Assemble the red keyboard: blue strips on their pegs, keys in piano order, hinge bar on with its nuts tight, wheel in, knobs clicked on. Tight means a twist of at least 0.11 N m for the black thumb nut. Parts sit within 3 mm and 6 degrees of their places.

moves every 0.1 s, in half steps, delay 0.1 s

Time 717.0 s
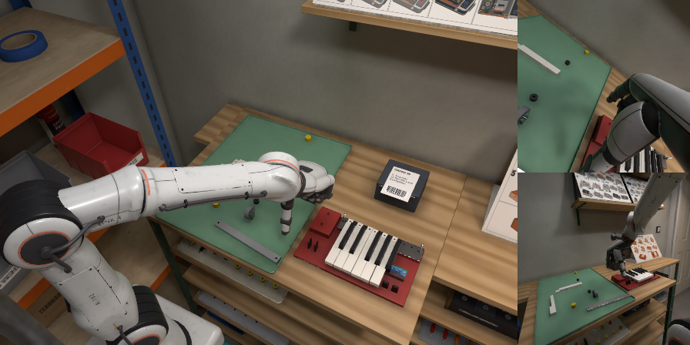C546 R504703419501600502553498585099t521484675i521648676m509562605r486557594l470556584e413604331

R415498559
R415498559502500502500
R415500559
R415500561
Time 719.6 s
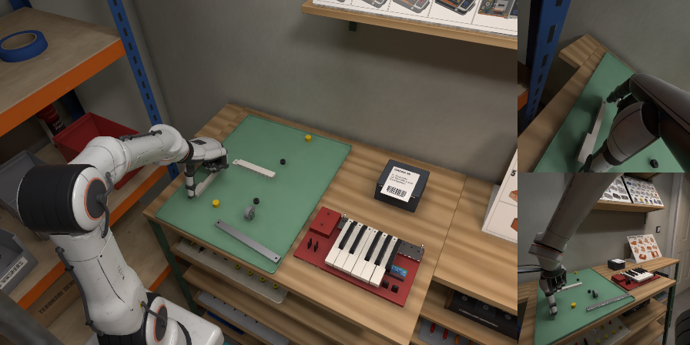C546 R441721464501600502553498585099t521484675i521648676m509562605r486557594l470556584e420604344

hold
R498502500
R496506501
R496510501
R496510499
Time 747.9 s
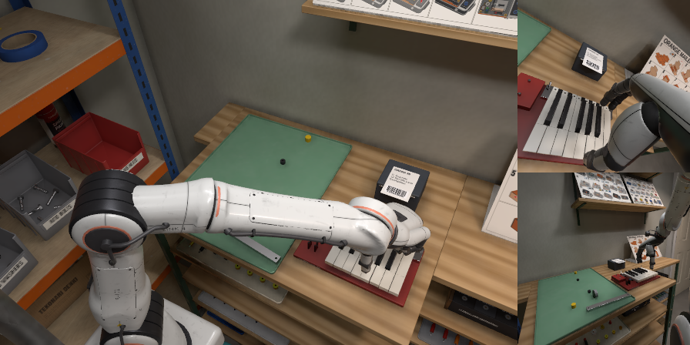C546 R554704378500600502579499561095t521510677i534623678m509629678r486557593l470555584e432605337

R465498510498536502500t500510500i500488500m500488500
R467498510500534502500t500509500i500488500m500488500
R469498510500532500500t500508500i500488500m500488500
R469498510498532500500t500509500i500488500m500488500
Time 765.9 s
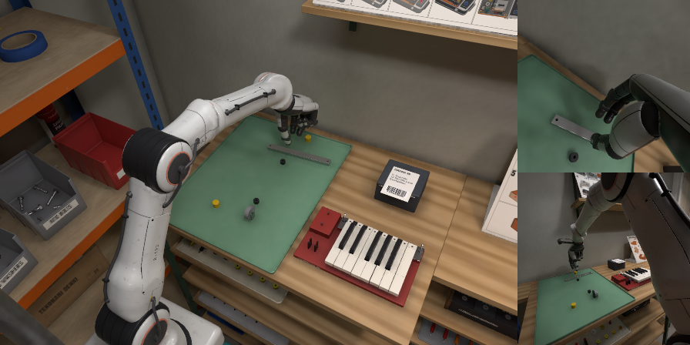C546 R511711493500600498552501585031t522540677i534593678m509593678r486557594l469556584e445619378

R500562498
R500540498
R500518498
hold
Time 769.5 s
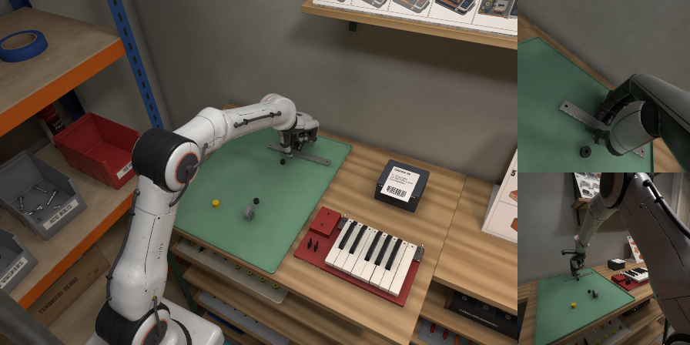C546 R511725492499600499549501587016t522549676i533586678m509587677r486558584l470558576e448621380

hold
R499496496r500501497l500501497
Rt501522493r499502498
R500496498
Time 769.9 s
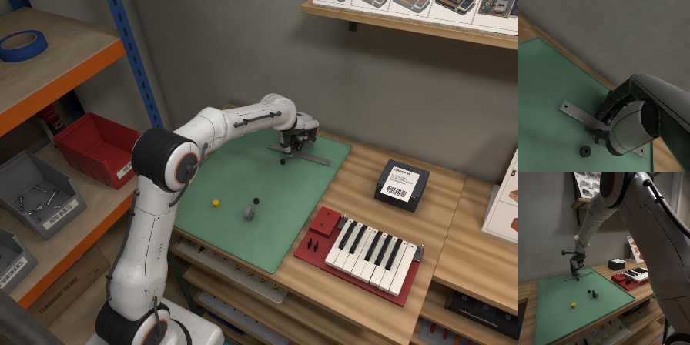C546 R511725492499600499549501587016t522549676i534586678m509587677r486560580l469559573e447621379

hold
Rr500502499
R498486498
R498466498
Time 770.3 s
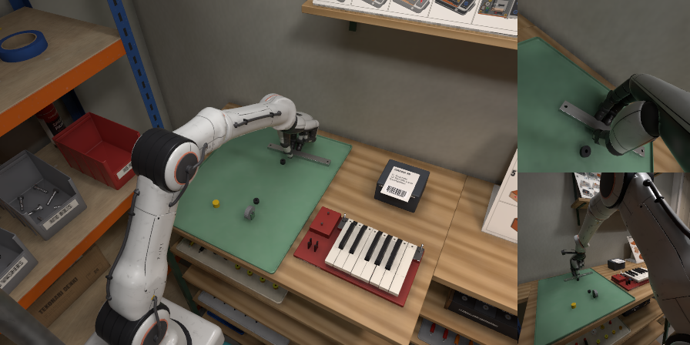C546 R510724492499600499549501587016t522549676i534586678m509587677r486561580l469559572e447621379

R503442492
R510424481
R519420461
R528436434498500500500
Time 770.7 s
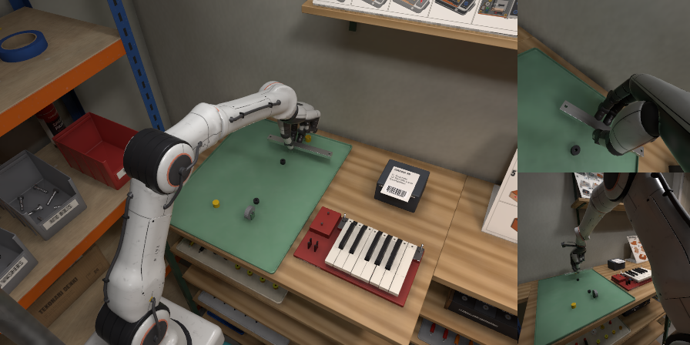C546 R513708486500600499549501587016t522549676i534586678m509587678r486562580l469559572e445617373

R529458414498502500500
R524474404
R518484399498502500500
R515492397496502501500
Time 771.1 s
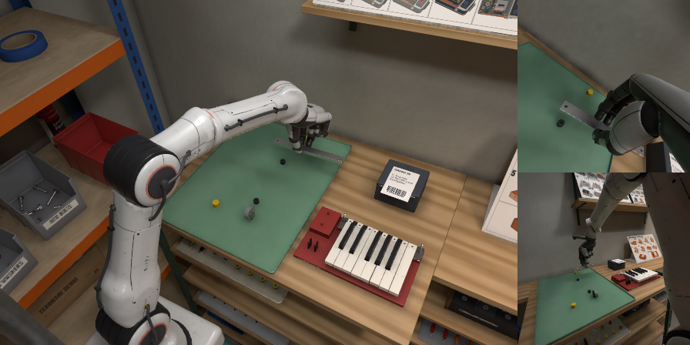C546 R518703468500600499551501586016t522549676i534586678m509587678r486562580l469559572e441610361

R517496397496504501500
R519498397
R526498400496502501500
R534498403496502501500
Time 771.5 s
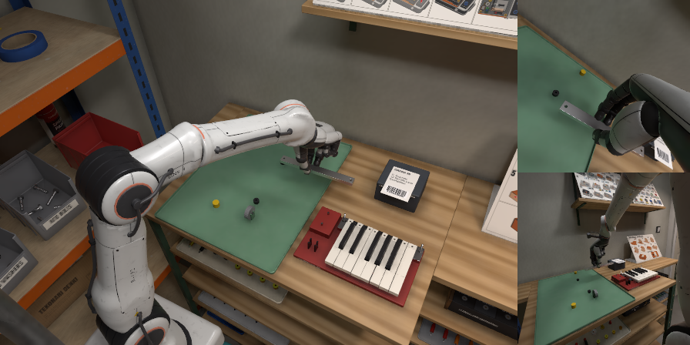C546 R523702445500600499552501585016t522549676i534586678m509587677r486562580l469559572e436606350

R545498406
R553498411496502501500
R562500418
R571502423496502501500
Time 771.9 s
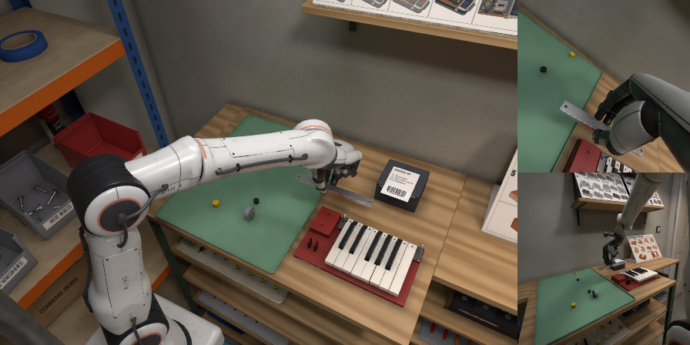C546 R534702426500600498553502585016t522549676i534586678m509587677r486562580l469559572e436606346

R576504430
R581506435498502498500
R579510442
R571516443498502498500
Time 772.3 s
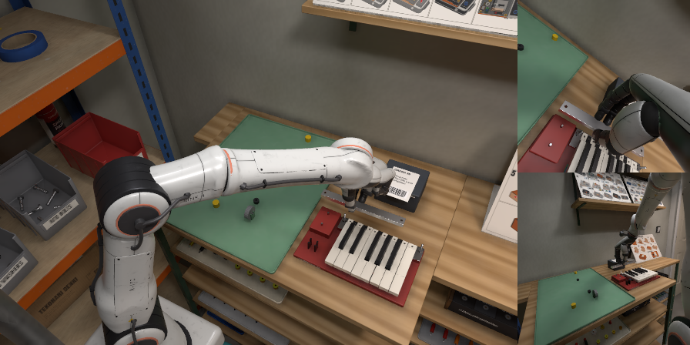C546 R554704410499600497554503584016t521549676i534586678m509587677r486562580l469559572e446609346

R554522449
R530526468
R510522487
hold
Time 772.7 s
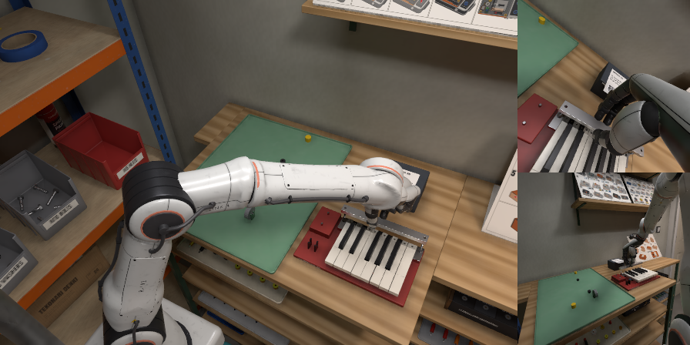C546 R560710404499600496555504584016t522549676i534586678m509587677r486562580l469559572e453611346

hold
hold
R498498500
hold
R498500500
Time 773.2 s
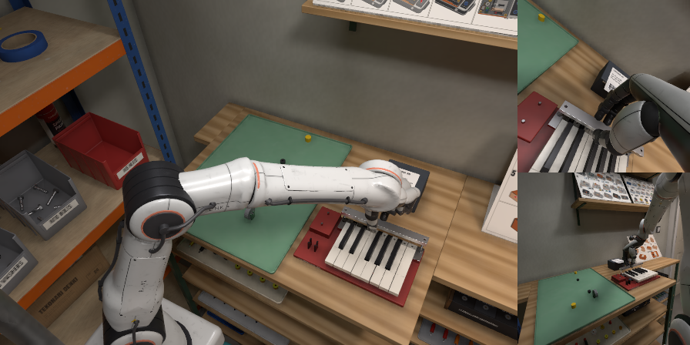C546 R560710404500600496555503584016t522549676i534586678m509587677r486562580l469559572e453611346

hold
R496498501
hold
hold
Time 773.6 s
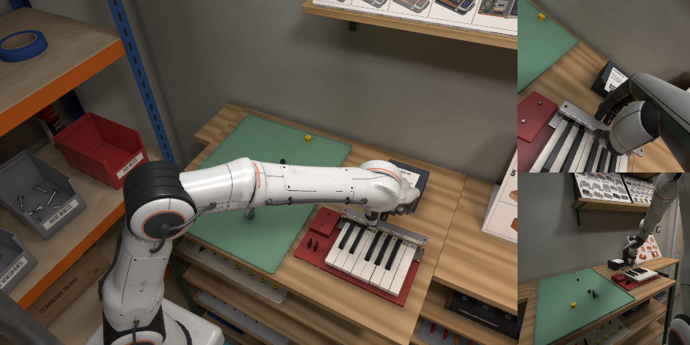C546 R560710405500600496555503584016t522549676i534586678m509587677r486562580l469559572e453611346

hold
R498502498500502498500
R496506499500504498500t500521493m499489495
R496508499
R498508498
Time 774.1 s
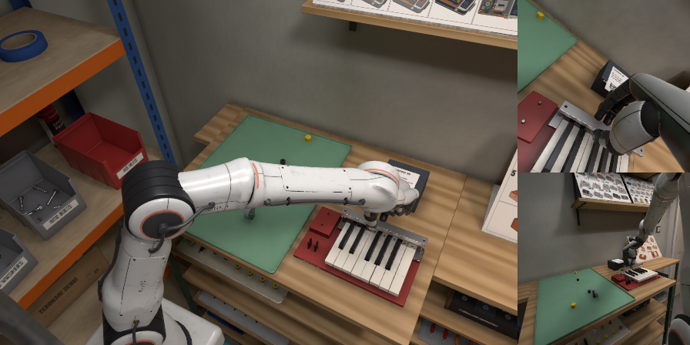C546 R559712405500600496556503583016t521549676i533585678m509587677r486562580l469559572e452611346

R498510498
R498510500
R498508500
R498508500
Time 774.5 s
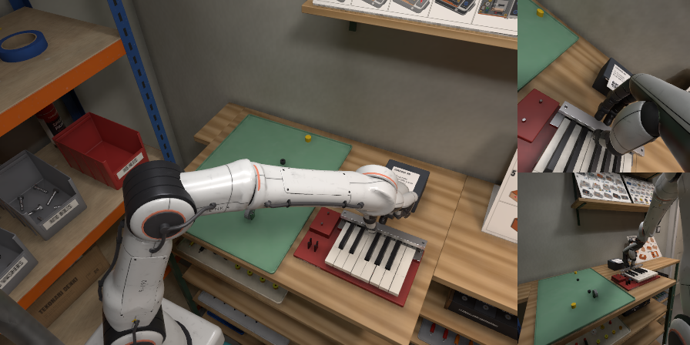C546 R559714404500600496556503583016t521548676i533585677m508587677r486562580l469559572e453611346

R498508500
R498504498
hold
hold
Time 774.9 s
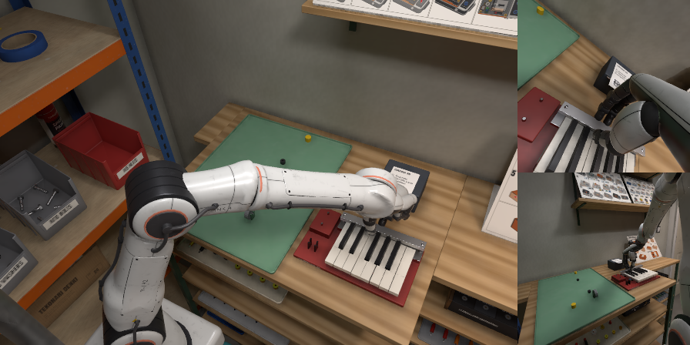C546 R559716404500600496556503583016t521549676i533585677m508587677r486562580l469559572e453611346

hold
R500498500t501518494i499492497m500490496
Rt500508498i499497499m500496498
Rt500499500i500501500m500501500
R498496500i500501500
Rt500499500i500502500m500502500
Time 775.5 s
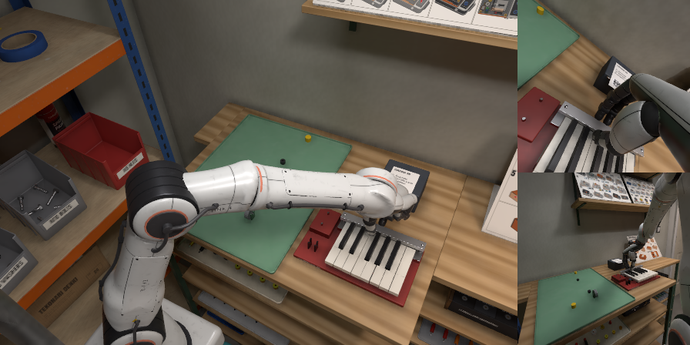C546 R559715405500600496556503583018t521547676i533586677m509588677r486562580l469559572e453611346

R498492498t500495500i500504500m500504500r500499502l500499502
R498476498t500493500i500505500m500505500r500497505l500498505
R498458498i500504500r500497509l500498504
R498454498r500499506l501498507
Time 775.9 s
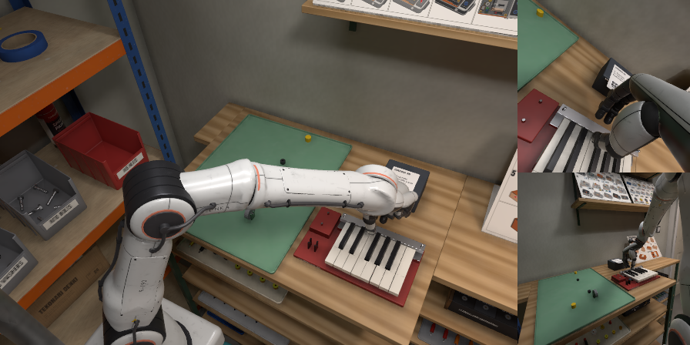C546 R559711404501600496556503583029t521541676i533591677m509592677r486559585l469557576e452610346

R498460498r500499504l501500505
R498478500r500500503l501500504
R498492500i500501501r500500503l501500502
Rr500500503l500500502
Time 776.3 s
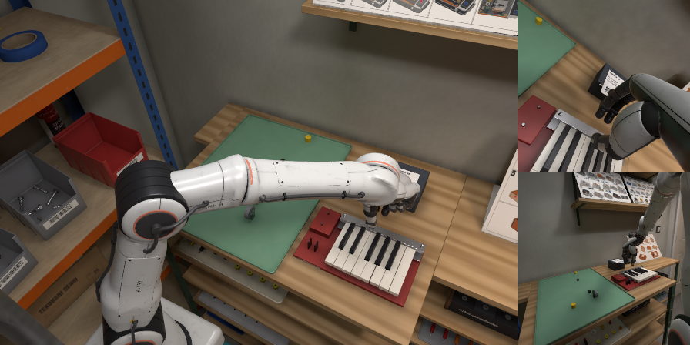C546 R559706404501600496556503583031t521541676i533592678m509593677r486558590l469557581e450610345

Rr500500503l500500502
Rl500499502
Rr500499502
Rt500498501i500503501m500499500
Rt500487503i499516503m499490494
Rt500467504i496535503m498471467
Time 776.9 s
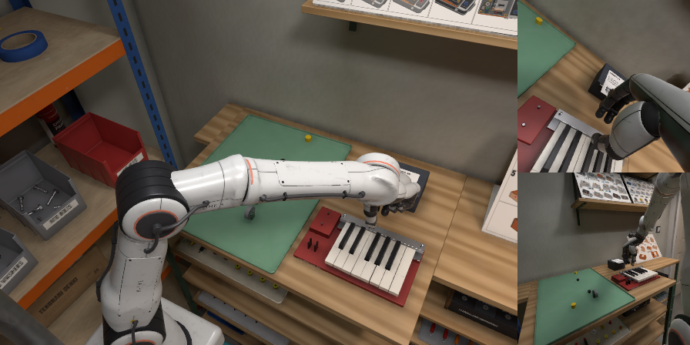C546 R559706404500600496556503583033t521539677i533595679m509592677r486557594l469555584e450610345

Rt501458500i491545498m500469442
Rt501459496i493538495m500482445
Rt501474495i497522495m501499465
Rt500486497i496508497m501500487
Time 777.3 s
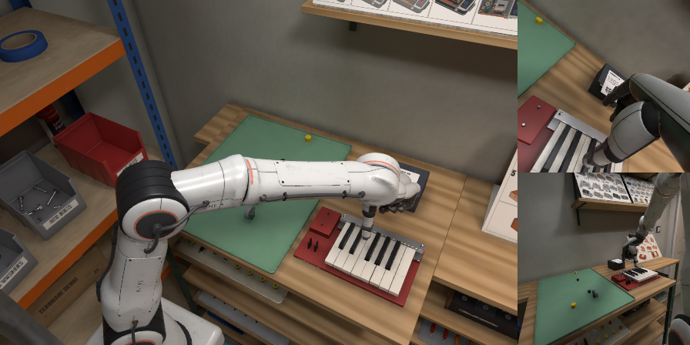C546 R559706404501600496556503583088t521493677i525644678m508560617r486557594l469555584e450610345

Rm501500493
Rm501500496
hold
hold
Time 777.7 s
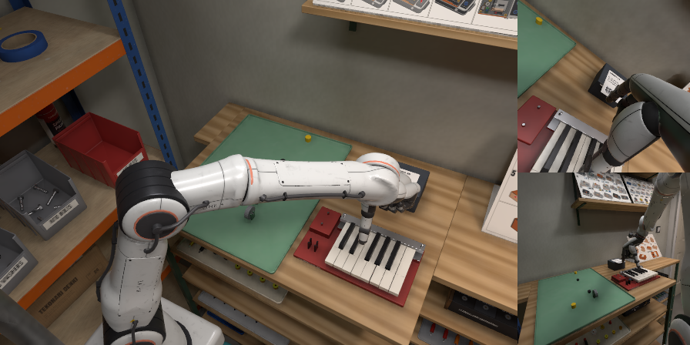C546 R559706404500600496556503583099t521485675i522648676m509562606r486557594l469555584e450610345

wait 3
R498498500t500504501i499498501
R495492505t500510501i499487502
R489488509t500515501i500481502
R480488517t500513501i500485501
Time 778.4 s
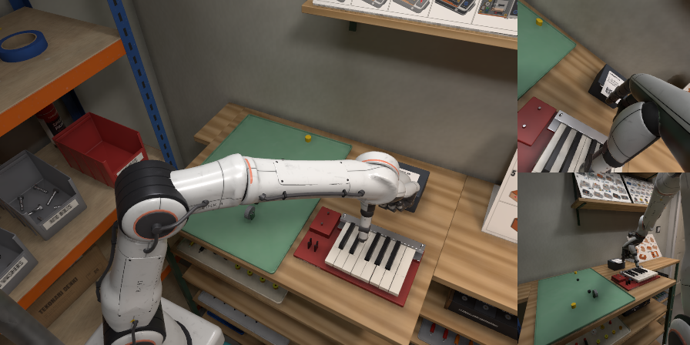C546 R558704406500600496556503583083t522494677i521635678m509562606r486557594l469555584e449610346

R473492526t500512500i500490500
R466494535t500512500i500489500
R461494539t500511500i500489500
R457494542t500511500i500490500
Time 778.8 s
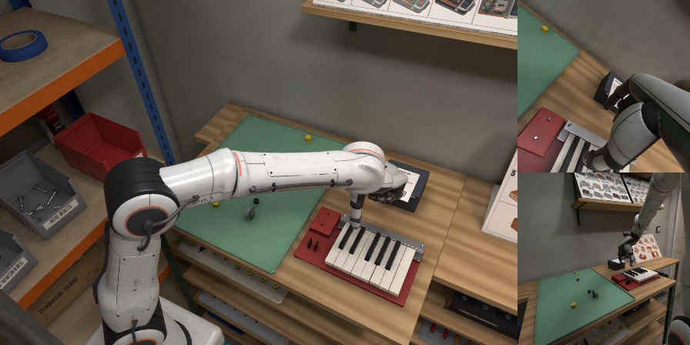C546 R550703414501600496556503582058t522511677i521619678m509562606r486557594l469555584e445608346

R457494542t500510500i500489500
R457494542t500509500i500489500
R457494540t500510500i500488500
R457494540t500510500i500487500
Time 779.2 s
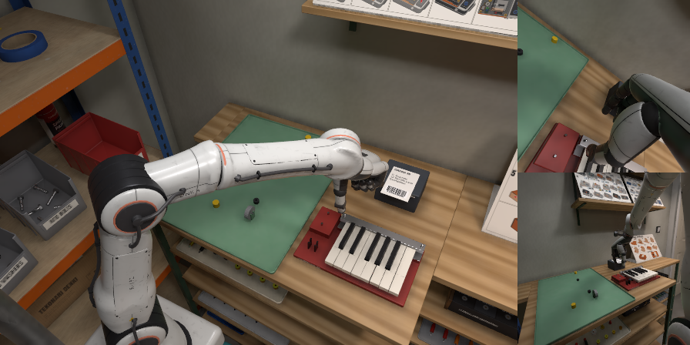C546 R542702422501600496556503582042t522521677i521607678m509562606r486557594l469555584e440607347

R457494540t500510500i500488500
R459494539t500510500i500494500
R459494541t500501500
R457496542502498502500t501507499i501490498m500500498r500500499l501500499
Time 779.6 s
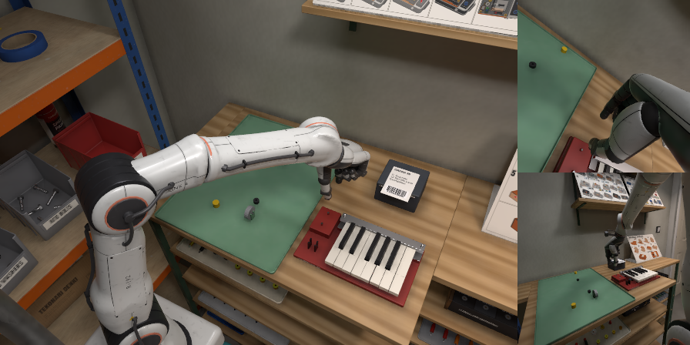C546 R533701432501600496556503582026t522532677i522597679m509562606r486557594l469555584e437606347

R459496541t500502500i500498500m499500500r499500500l501500501
R459496541t500505500
R461496541t500504499i500499499m500500501l500500501
R461496543t499502500i499502500
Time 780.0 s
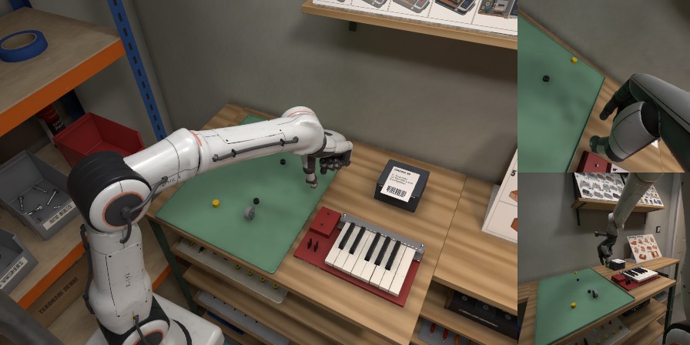C546 R524701441500600496556503583020t522536677i522594678m508562606r485557594l470555585e434606348

R461496545r501500500
R461498545500498502500
R465500545
R472502548502498502500
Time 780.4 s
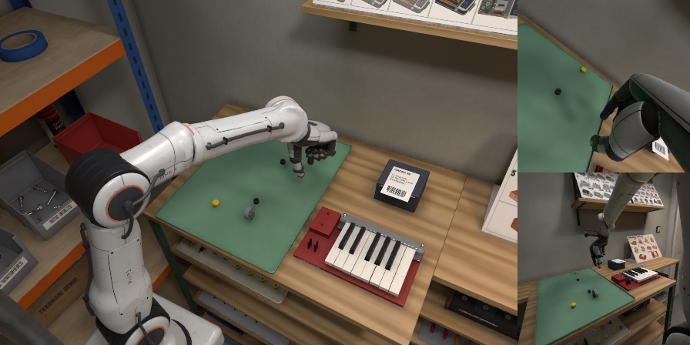C546 R516701451500600496555504583021t521537677i521595678m509562606r486557594l470555585e434606351

R476504551
R482508553502498500500
R487510554504496499500
R484512552
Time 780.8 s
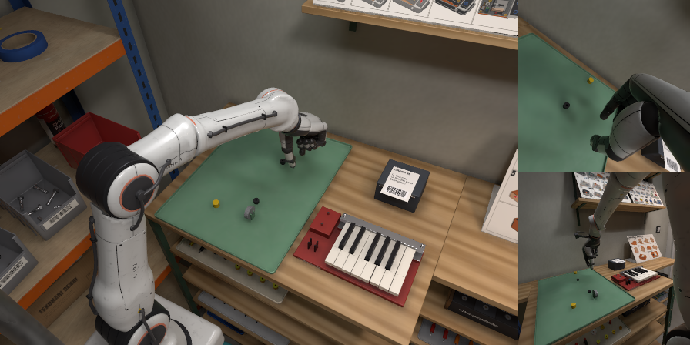C546 R512703464500600497554503584021t521537677i521595678m509562606r486557594l470555585e437608357

R478514549502498502500
R472514546
R467518544
R469524540
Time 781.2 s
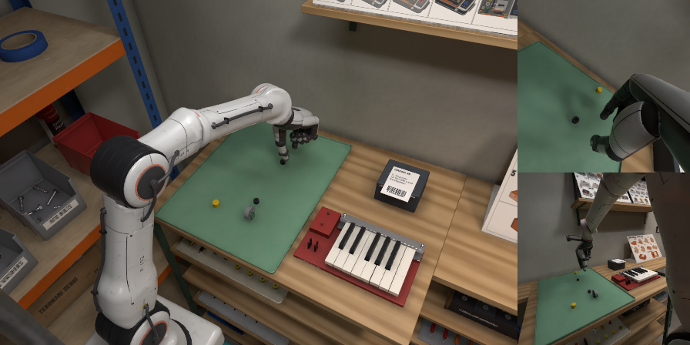C546 R506707475499600497553503585021t521537677i521595678m509562606r486557594l470555585e438610364

R472532534
R479538525
R486540516
R495538505
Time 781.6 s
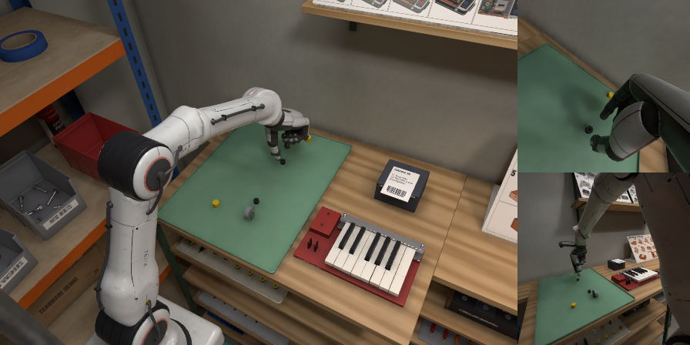C546 R502715481499600497553503585021t521537677i521595678m509562606r486557594l470555585e439613369

R498532500
R500522498
R500516498502500500500
hold
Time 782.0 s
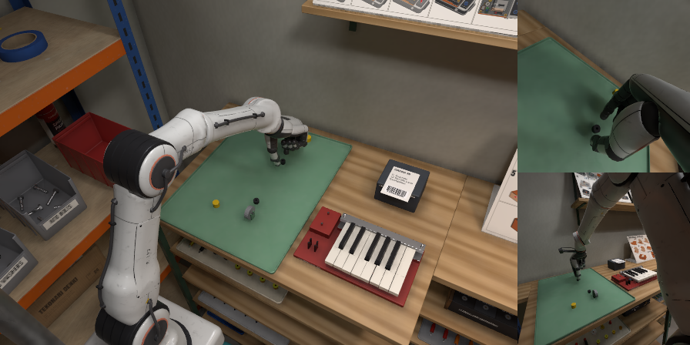C546 R501721481499600498553503585021t521537677i521595678m509562606r486557594l470555585e440614370

hold
hold
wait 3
R499498496
hold
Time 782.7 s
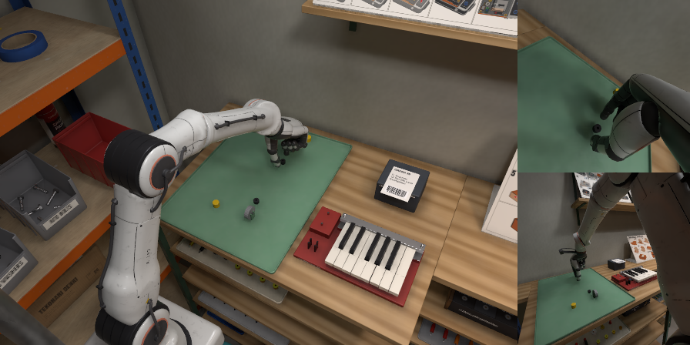C546 R501721481499600498553502585021t521537677i521595678m509562606r486557594l470555585e440614370

hold
R502498498
hold
hold
R500500498
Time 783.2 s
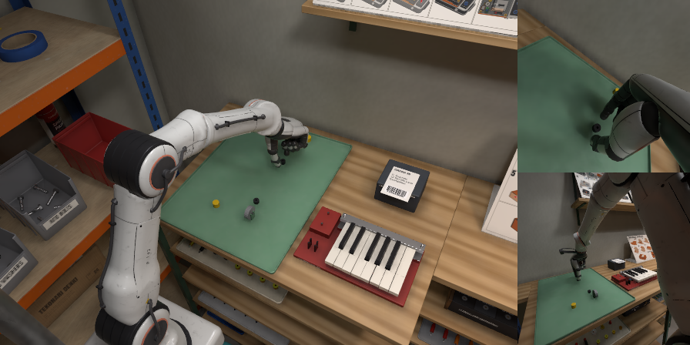C546 R502721481499600498553502585021t521537677i521595678m509562606r486557594l470555585e440614370

R500504498
R498508498500498500500
R498510498
R500508498
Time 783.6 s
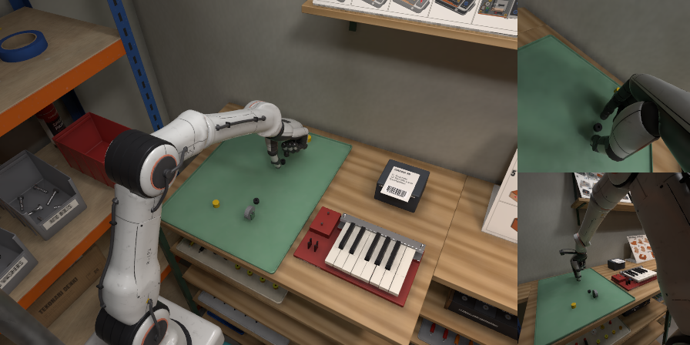C546 R501723481499600498552503585021t521537677i521595678m509562606r486557594l470555585e441614371

R500506498
R500504498
R500504498
R500504498
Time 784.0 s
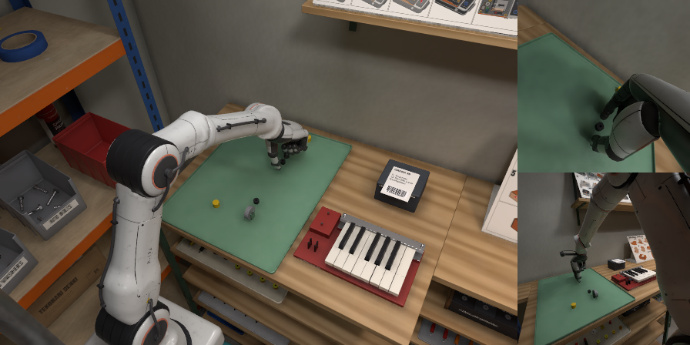C546 R501724481499600498552502585021t521537677i521595678m509562606r486557594l470555585e441614371

R500504498
R500498498
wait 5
Rt500505500i500495500
Rt501511500i501489500
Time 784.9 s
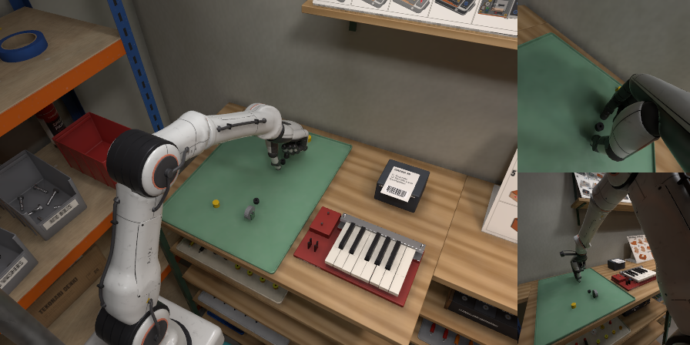C546 R502724481499600498552502585017t521539677i521594678m509562606r486557594l470555585e441614371

R500496498t500512500i501487500
Rt500512500i501488500
R500498498t500504500i501494500
Rt500500499i500497499
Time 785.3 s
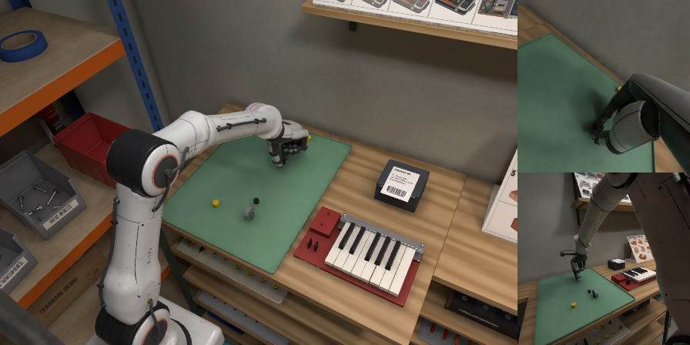C546 R502724481499600498552502585003t521548677i522583679m509562606r486557594l470555585e441614371

Rt501504498i501494498m500500498r500500498l501500498
Rt501509497i501491497m500499495r500500496l501501496
Rt501511497i502491497
Rt501511497i502490497m500500495r500500496l501501496
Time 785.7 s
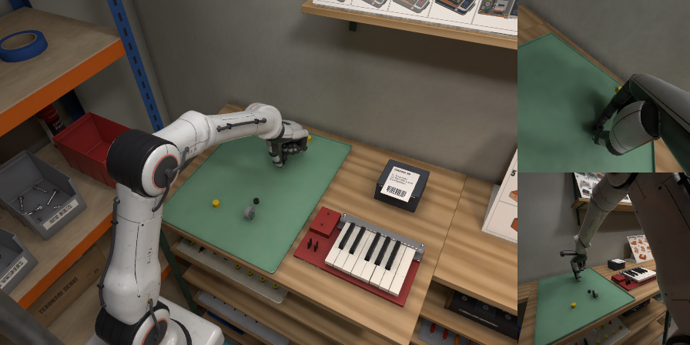C546 R502724481499600498552502585002t522548676i523582678m509561602r486557590l470556581e441614371

Rm500500495r500500496l501501496
Rr499500496
Ri501490497m500500496r499501496l500501497
Rm500500496r500501496l500500497
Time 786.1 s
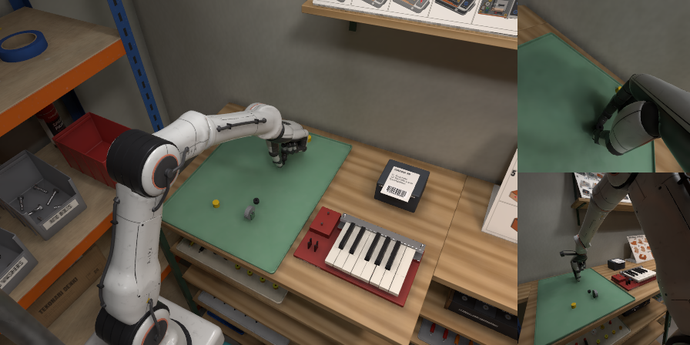C546 R502724481499600498552502585002t522548676i523582678m509562597r486557586l470557577e441614371

hold
R500486498m500500496r500501496l500501497
R500464498
R505440491m500501496r499501497l500501498
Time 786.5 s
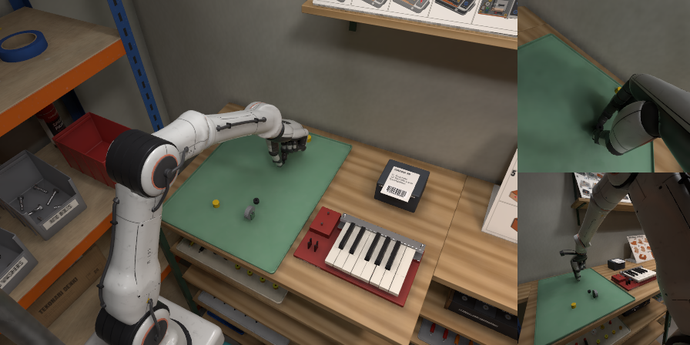C546 R502721481499600498552502585002t522548676i523581678m509562592r486558581l469558574e440613370

R517420476
R535422457500500502500m500502498r499502499l500501499
R551440437
R563464422
